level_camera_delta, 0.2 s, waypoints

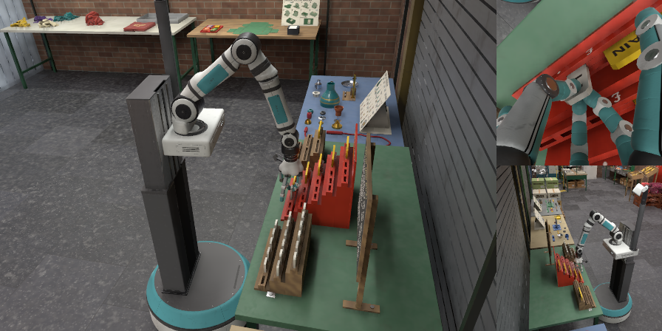R 148 1062 1478, 4 100 -1, 97 -5 -24, 5, tips 0 -10 146, 89 -29 145, 6 8 146, -6 9 146, -92 -30 144. Base. Camera 1144, -2 54 84, 100 5 0

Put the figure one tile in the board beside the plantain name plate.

R500506500500500500495t500513492i500500500m493490492r508492494l500500500 B500500500
